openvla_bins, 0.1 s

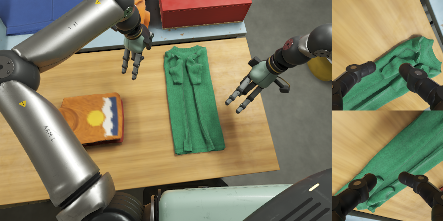R 266 -83 817, -36 33 87, -49 73 -48, 26, tips 0 -23 145, 23 103 129, 0 21 146, -23 102 129. L -78 -213 840, 14 17 98, 53 -85 7, 28, tips 0 24 145, 23 -101 130, 0 -22 146, -23 -102 129. Base. Camera 913, 1 -30 -95

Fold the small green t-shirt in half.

128 127 128 128 128 128 54 128 128 128 128 128 128 128 128 128 128 128 128 127 128 128 128 128 128 58 128 128 128 128 128 128 128 128 128 128 128 128 128 128 128
